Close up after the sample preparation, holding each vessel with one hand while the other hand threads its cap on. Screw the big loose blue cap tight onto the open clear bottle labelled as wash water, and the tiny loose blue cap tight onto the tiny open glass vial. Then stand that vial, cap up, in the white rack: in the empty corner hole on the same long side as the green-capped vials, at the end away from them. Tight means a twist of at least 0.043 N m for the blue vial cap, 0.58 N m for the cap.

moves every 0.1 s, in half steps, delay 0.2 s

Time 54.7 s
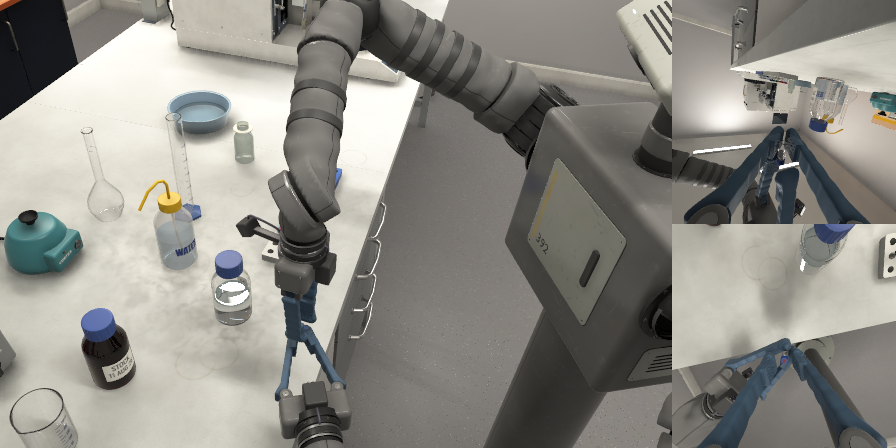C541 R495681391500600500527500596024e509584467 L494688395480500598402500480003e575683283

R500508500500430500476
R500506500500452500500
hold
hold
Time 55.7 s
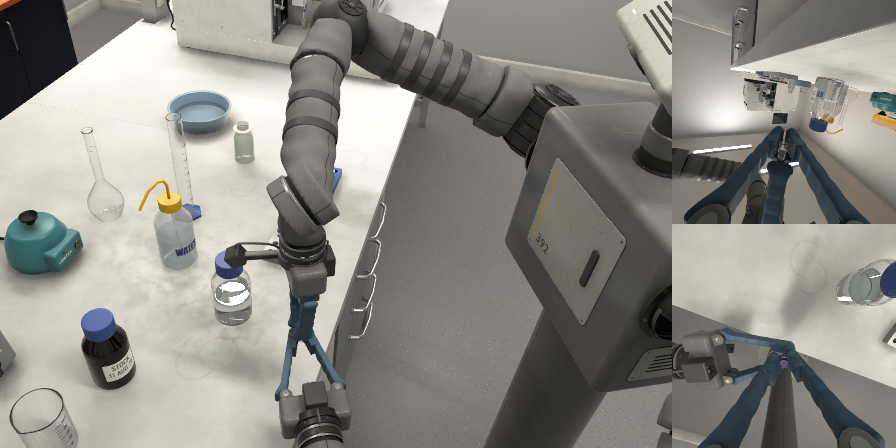C541 R495682391500600500472500596010e506592470 L494688395480500598402500480003e575683283

R500500500500580500500
R500500500500582500500
R500500502500560500500
hold
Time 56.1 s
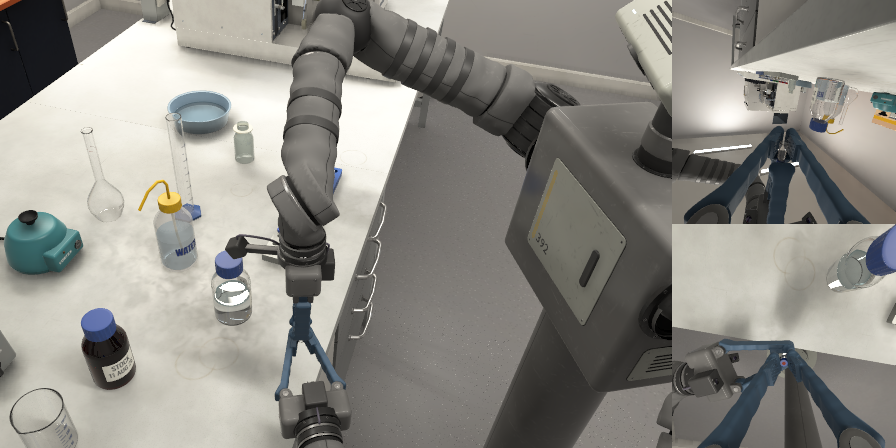C541 R495682391500600500491500600010e507589469 L495688395480500598402500480002e575683283

hold
hold
hold
L499500496500500500534
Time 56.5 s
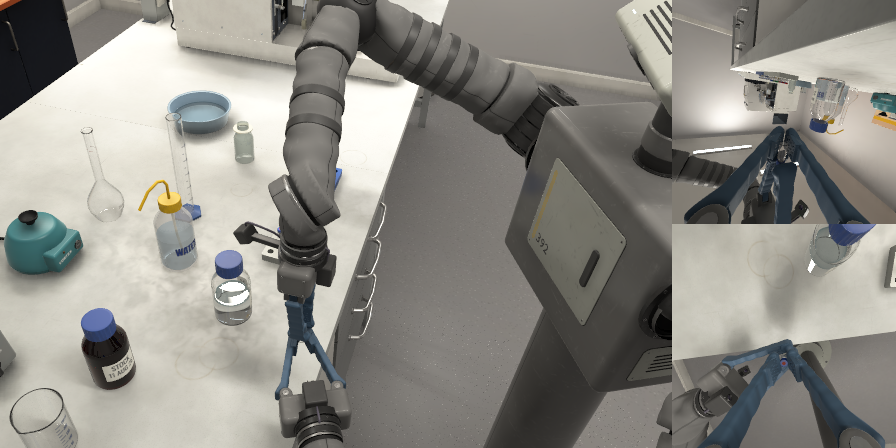C541 R495682391500600499523501597010e508585467 L495688396480500598402500480001e575683283

hold
hold
hold
hold
hold
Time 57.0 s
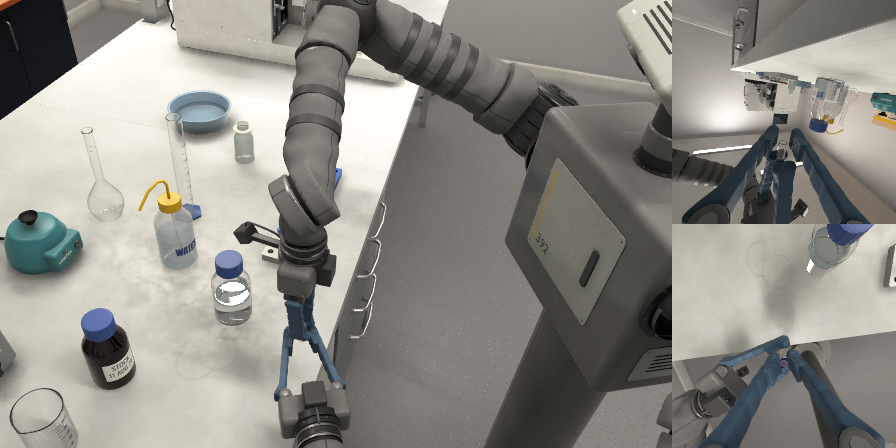C541 R495683391500600500524500597010e508585467 L494688395480501598402500480032e575683282

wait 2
R499494508
R497490523
R496486545
R495488567
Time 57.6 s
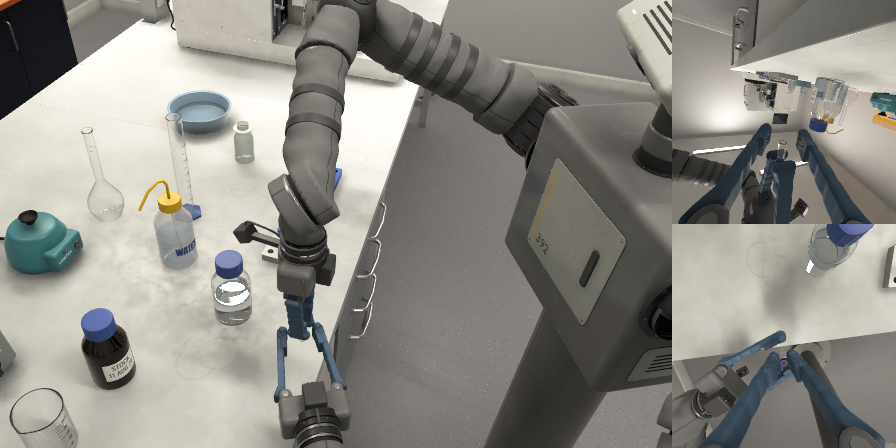C541 R495682392500600500523500597010e508585468 L494688395480500598402500480040e575683282

R498494591500502500500
R499502611
R503508623502504500500
R503514627
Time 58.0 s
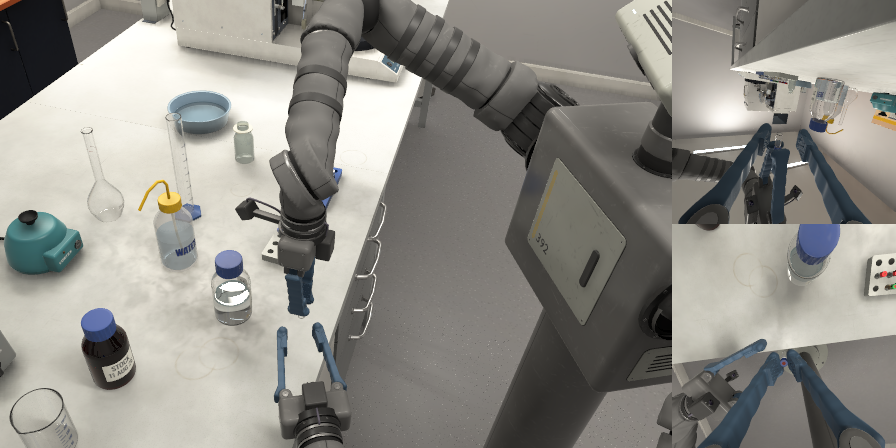C541 R495680403500600499524501597010e511584478 L494688395480500598402500480040e575683282

R505516628502504498500
R505518628
R507518628502504500500e559556621
R507518628e564564616
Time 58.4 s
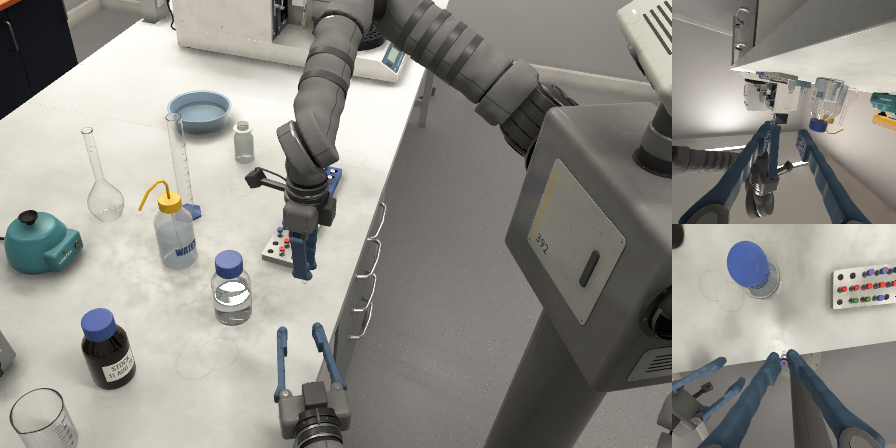C541 R495682425500600499526501597010e517587498 L494688395480500598402500480040e575683282

R505518628502504500500e572574613
R505518628502504500500e581572606
R505518628
R505518628502502500500e592570586
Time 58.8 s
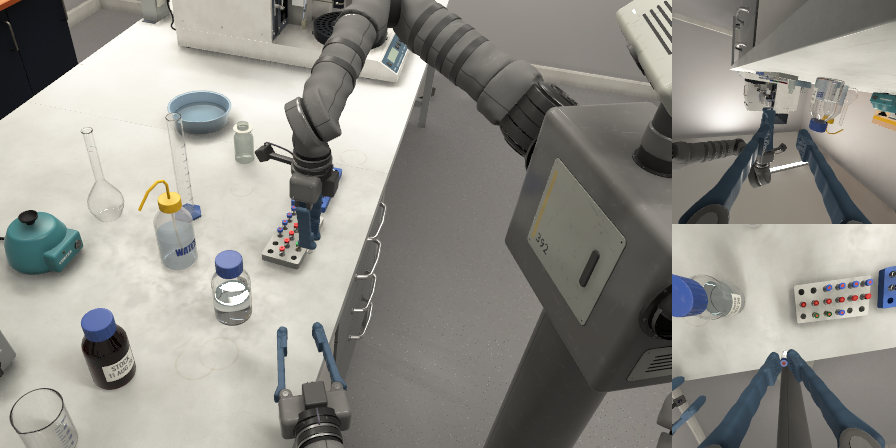C541 R496685447500600499528501596010e528598519 L494688395480500598402500480040e575683282

R505518628502504500500e595572576
R505518628
R505520623502504500500
R505524612
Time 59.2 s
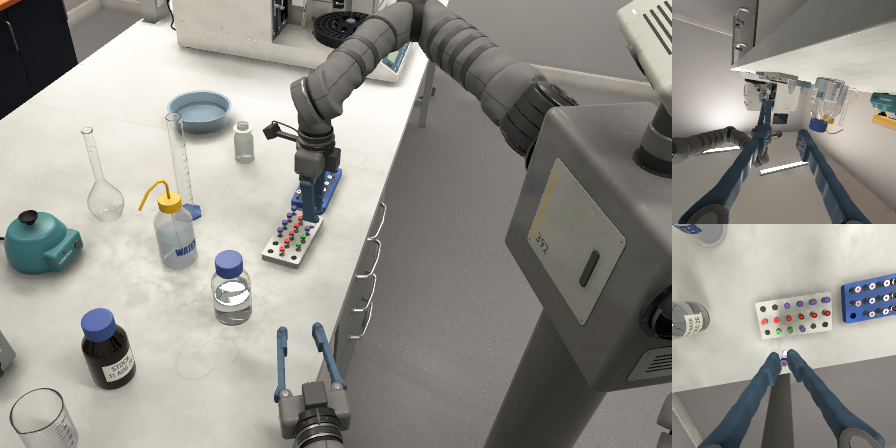C541 R497688469500600499529501596010e544610535 L494688395480500598402500480040e575683282

R504528590502502500500
R503530566
R503528538
R500524518
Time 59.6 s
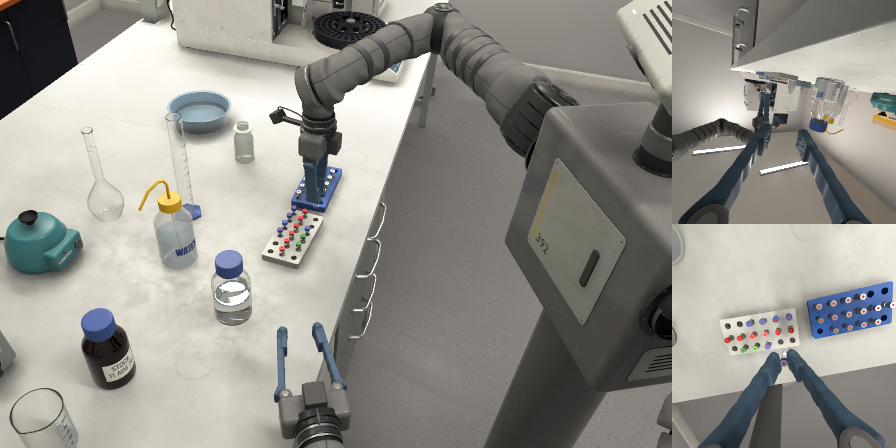C541 R498692486501600499531501595010e559620543 L494688395480500598402500480040e575683282

hold
hold
R500502500
hold
